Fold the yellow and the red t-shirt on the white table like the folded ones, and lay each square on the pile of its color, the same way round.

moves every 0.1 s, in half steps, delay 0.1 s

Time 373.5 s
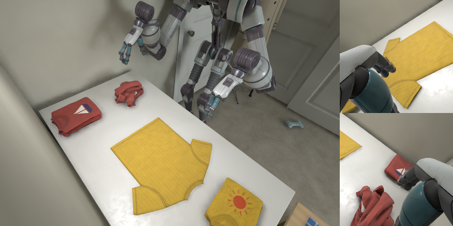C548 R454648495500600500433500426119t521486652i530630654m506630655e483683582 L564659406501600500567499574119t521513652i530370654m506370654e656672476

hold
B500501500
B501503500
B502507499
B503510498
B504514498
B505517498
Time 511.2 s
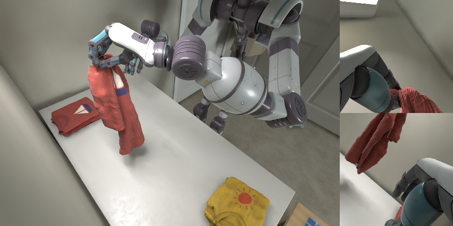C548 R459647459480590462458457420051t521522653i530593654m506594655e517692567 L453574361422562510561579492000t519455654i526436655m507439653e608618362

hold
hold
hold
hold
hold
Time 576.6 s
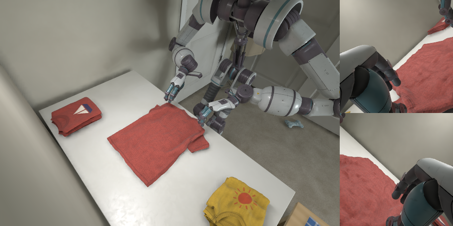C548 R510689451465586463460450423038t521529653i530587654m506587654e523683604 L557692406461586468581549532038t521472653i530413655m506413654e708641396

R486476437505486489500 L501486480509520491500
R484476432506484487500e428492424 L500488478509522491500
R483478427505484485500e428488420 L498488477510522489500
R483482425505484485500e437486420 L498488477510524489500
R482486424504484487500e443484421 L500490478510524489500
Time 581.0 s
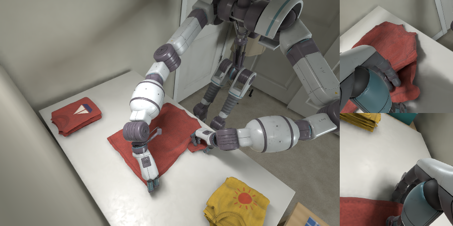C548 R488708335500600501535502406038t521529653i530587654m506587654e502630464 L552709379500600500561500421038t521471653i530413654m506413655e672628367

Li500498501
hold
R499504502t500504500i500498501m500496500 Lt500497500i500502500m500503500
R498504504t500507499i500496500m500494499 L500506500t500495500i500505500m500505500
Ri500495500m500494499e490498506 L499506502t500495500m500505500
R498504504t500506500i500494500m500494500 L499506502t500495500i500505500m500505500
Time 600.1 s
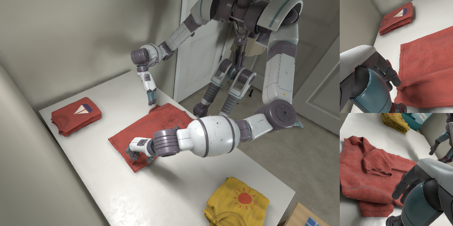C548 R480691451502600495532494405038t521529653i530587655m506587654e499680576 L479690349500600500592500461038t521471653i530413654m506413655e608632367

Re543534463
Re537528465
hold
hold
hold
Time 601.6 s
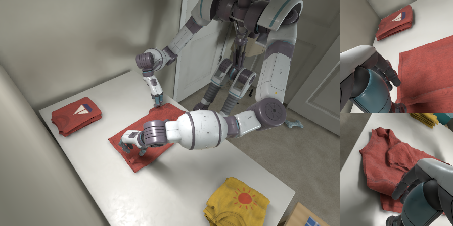C548 R487700456494599511547513413038t521529653i530587655m506587654e505685569 L468690359501600500591499459038t521471653i530413654m506413655e600633370

R505538498 L464502536e471498510
R501528498500500500500 L464502536
R496514503 L465502534500502500500
R492506507 L467504535
R488502512 L466504532498502499500
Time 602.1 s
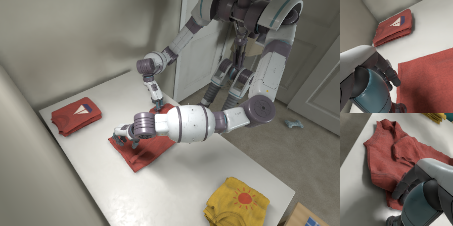C548 R487707456493599512548514413038t521529653i530587655m506587654e507686570 L459691369501600500591499458038t521471653i530413654m506413655e591633374

R483502516 L465504534
R482502518 L467504535
R480502517 L468506533
R483502516 L469508532
R483502516i499501500 L469510532e470496516
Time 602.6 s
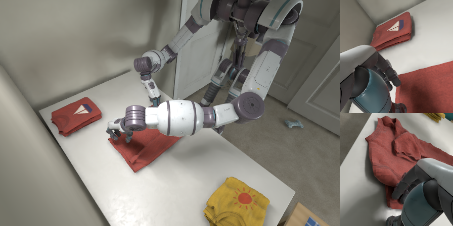C548 R483707460494599512548513413038t521529653i530587655m506587654e506685574 L450692378502600499591498458038t521471653i530413654m506413655e582634379

R484500514 L469514532
R488498510 L469518532
R496490503e500502496 L471526532
R501480498 L470526530
R504482495496500498500i501500500 L473526527
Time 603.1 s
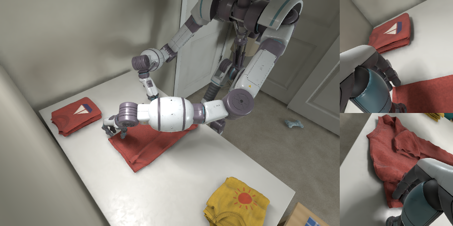C548 R480706463494599512548513413039t521528653i529588654m506587654e505684576 L442697386502600499591498458038t521471653i530413654m506413655e574634384

R507490495493500496500 L477528524
R510498494489500495500 L480524522
R510498494489500495500 L485518517
R510500494490500493500 L490510511
R510502494492500494500 L493508505
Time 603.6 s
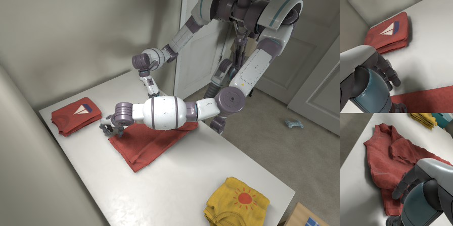C548 R482704461497600504548505413039t521528653i530588655m506587654e507685576 L436703392502600499591498458038t521471653i530413654m506413655e568637391

hold
hold
hold
R495500496500498500500 L500504500
R491502491500496500500 L501508498
R488506488500494500500 L501512498
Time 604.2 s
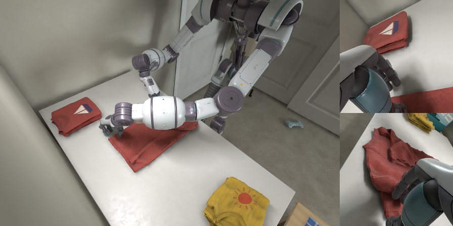C548 R483704460499600501549502413039t521528653i530588655m506587654e508686576 L436704392502600499591498458038t521471653i530413654m506413655e567637392

R490510488500492500500 L500514500
R493512492500492500500 L500516500
R495512496 L500516500
R498514499500498500500 L502514501
R500514500 L501510503
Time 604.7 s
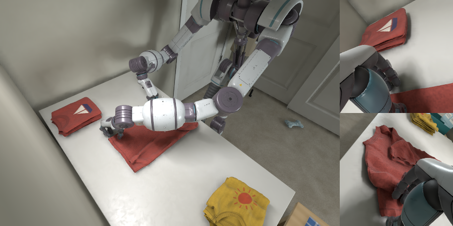C548 R481706457499600501554502416039t521528653i530588655m506587654e506685573 L436708392502600499591498458038t521471653i530413654m506413655e567639393

R502510501 L500504500
L500504500
hold
hold
Rt500504500i500497500m500497500 L501504498t500497500i500503500m500504499
R501504498t500505500i500496500m500496500 L504504497t500495500i500504500m500506499
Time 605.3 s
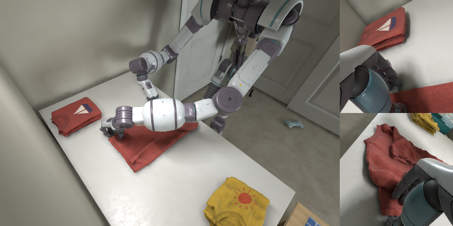C548 R481708457500600501554501416038t521528653i530587654m506587654e507685574 L436709392502600499591498458038t521471653i530413654m506413655e567639393

R502504496t500505500i500496500m500496500 L505504498i500505500m500505500
Rt500504500i500496500m500496500 L505504498t500496500i500505500m500504500
R499504497t500504500i500496500m500496500 L504504497t500496500i500505500m500504500
Rt500504500i500496500m500496500 L504504497i500505500m500505500
R499504497t500504500i500496500m500496500 L504504497t500496500i500505500m500504500
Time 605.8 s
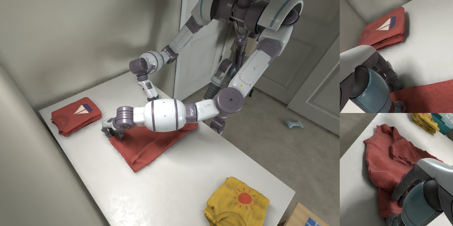C548 R481708457500600501554501416026t521535653i530582654m506581654e507685573 L437709392502600499591498458026t521466653i529420655m506420654e568639393

Rt500504500i500496500m500496500 L504504497i500505500m500505500
R501504498t500504500i500496500m500496500 L504504497t501496500i500505500m500505500
Rt500504500i500496500m500496500 L504504497t501496500i500505500m500505500
R501504498t500504500i500496500m500496500 L504504495t501496500i500505500m500505500
Rt500504500i500496500m500496500 L504504495t500495500i500506500m500505500
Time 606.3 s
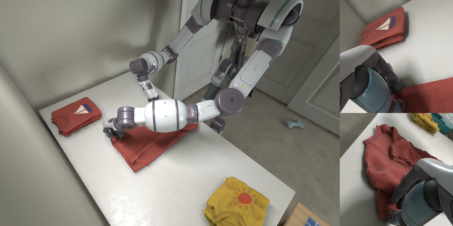C548 R482708456500600501554501416014t522541653i530576654m506575654e507686573 L438709391502600499591498458014t521462653i529427655m506428654e569640392

R499504497t500504500i500496500m500496500 L504504497i500506500m500505500
Rt500504500i500496500m500496500 L504504497t500495500i500506500m500505500
Rt500504500i500496500m500496500 Lt500495500i500507499m500505500
Rt499504500i500496500m500496500 Lt500495500m500505500
Rt499505500i500496500m500496500 Lt500494500m500504500
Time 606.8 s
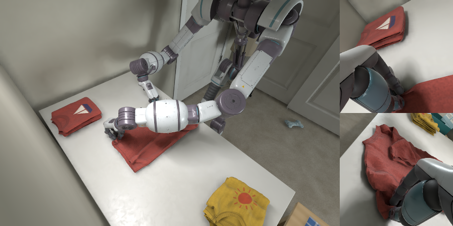C548 R482708455500600501554501416002t522547653i530570654m506569654e507686572 L439709391502600499591498458001t521456653i530435655m506435655e570640391

Rt500505500i500495500m500495500 Lt501493498i500505498m500502499
Rt500506500i500495500m500495500 L500506500t502483494i500512495m501505497
Rt500506499i500498499m500495500 Lt503474490i499519493m501508496
Rt501509497i500494498m500498499 Lt503472489i498520492m501509496
Rt502519493i499487495m501495497
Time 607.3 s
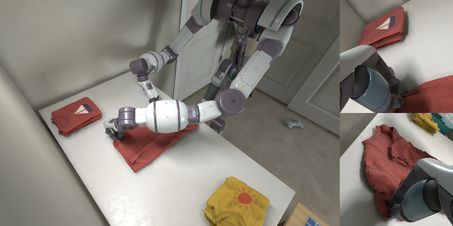C548 R482708455500600501554501416000t521550655i530567655m506563655e507686572 L439709391502600499591498458000t521454653i531437655m506439654e570640391

Rt503528489i499481493m501492496
Rt503530488i499480492m501491496 Li496511495
R499502502 L498500499
R500492500 L498494499e501492494
R500480500 L501484498i494509496
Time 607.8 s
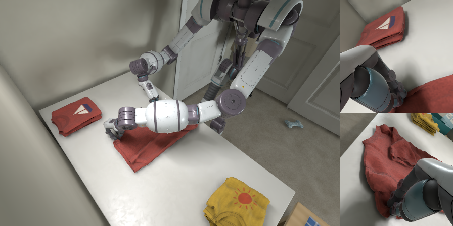C548 R482708455500600501554501416000t522553654i533565655m506562654e507686572 L439709391502600499591498458000t521452653i534446652m506440654e570640391

R500468500 L501476498503502504500
R502464501e491496491 L504476497505502504500i496511495
R503462499502502501500e492496489 L505478494506500505500i501515493
R503464499e492496489 L504482491508498506500
R503470499502502501500 L503488490508500506500
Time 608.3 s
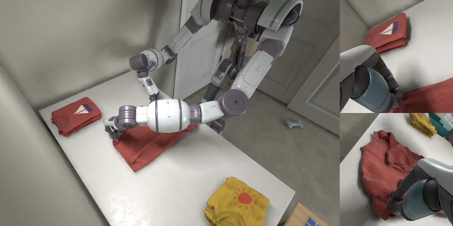C548 R482700456499600502553502415000t521557653i534563655m506563655e504685571 L439704390499600502590502457000t518452653i527442653m506439654e572639388

R504482500 L503496495
L501496498502500501500
hold
hold
hold
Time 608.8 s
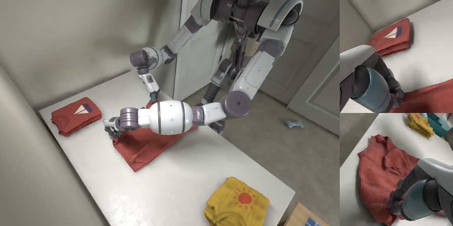C548 R483695456499600503553503415000t521557653i534563655m506563655e503684569 L440701389496600505590506457000t518452653i528442653m506439654e574639387

hold
R501496498 L500500500502500501500
R504492497502502501500 L501500498501500503500
R507486495 L502498496503500504500
R510480489501502503500 L504496495505500504500
R515472483501504503500 L505494494506502505500
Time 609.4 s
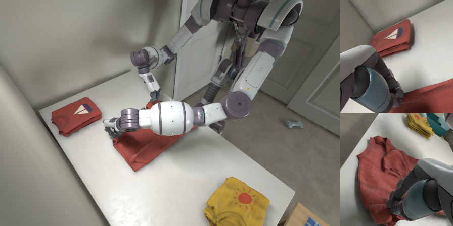C548 R484693455498600503552504415000t521557653i534563655m506563655e503684568 L440701389494600507590508457000t518452653i528442653m506439654e575640387

R522468477501504503500 L507494490505502507500
R527466473501504503500 L510494489507502508500
R529466468503506504500 L510496489509502509500
R534468463505506504500 L510494489511502510500
R536472460506508505500e497502443 L511494487511502510500
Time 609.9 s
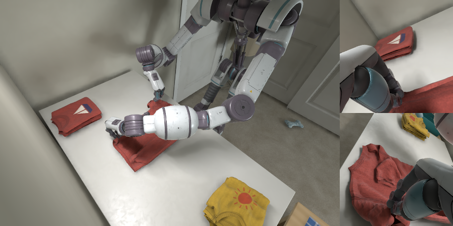C548 R490684448495600505548507412000t521557653i534562655m506563655e501683561 L442699387487598514588518457000t518452653i528442653m506439654e579643386

R541474453507510508500e500502436 L512496486510502512500
R545474449507510508500e482486442 L512500484512502512500
R546478447506508510500e469474449 L513496482512504512500
R544490451506510510500e482482446 L514500485512504512500
R544500452507510508500e502496441 L512504486512502512500
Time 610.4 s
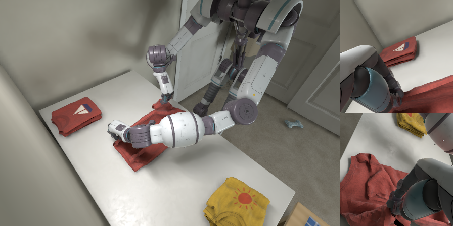C548 R501678435488598513539517410000t521557653i534562654m506563655e497681545 L445698383477594524584531457000t518452653i528442653m506439654e583647387

R544506451506510510500 L512504484512502512500
R542512451507510512500 L512502486512504512500
R541522453508512511500 L512506486512504512500
R536524458506512510500 L511508487510502512500
R534526463505510512500m501491495 L512510486510502512500
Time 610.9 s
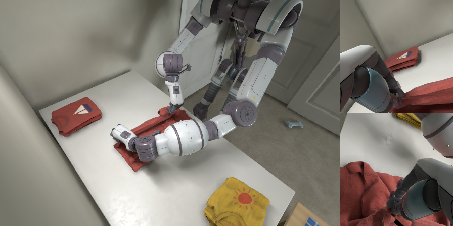C548 R512681422481596522527527408000t520557653i534562654m506563655e499680529 L447699380467588535579546459000t518452653i528442653m506439654e585652389

R532528467504508511500 L511506487510502512500
R528530469504508511500e503494475 L510508489509502509500
R523534476505508509500e486484482 L508510493507504508500
R519534480503508508500e491488487 L504510493505504507500
R514534485502506505500e497494492 L504510493504502506500
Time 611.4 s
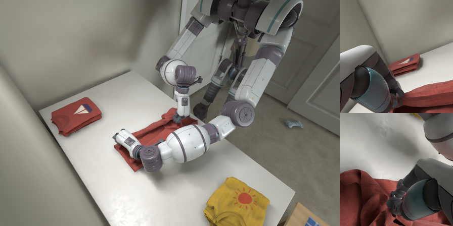C548 R519689414474592529517534407000t520557653i534562654m506563655e501678520 L450700377460581543573556461000t518452653i528442653m506439654e585655392

R512526490502506505500e494494495 L504506493505500504500
R507516495e486488497 L504504495
R504512497499502502500e485488499 L501504498502502501500
Re489492499
R500502500
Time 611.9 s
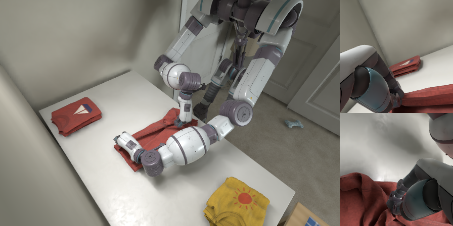C548 R521694412471591531511535407000t520557653i534562654m506564655e498676519 L450702376458579545571559462000t518452653i528442653m506439654e583655393

hold
hold
hold
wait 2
R499502497 L504500497499500502500
R501502494500502500500 L505500494
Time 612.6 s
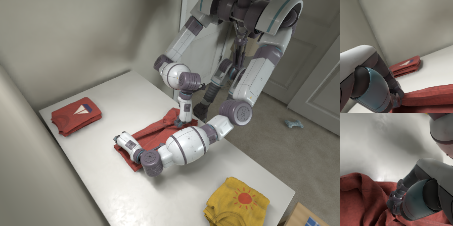C548 R521694412472591531512535407000t520557653i534562654m506564655e498676519 L450702376459579545571559461000t518452653i528442653m506439654e582654393

R502504487499504502500 L507502490501500503500
R501506485499504502500 L508502488
R499508484499504502500e496492489 L511506487502502501500
R499508484499506502500e487486489 L511504487501502503500
R496508485496506503500e484486492 L508504488
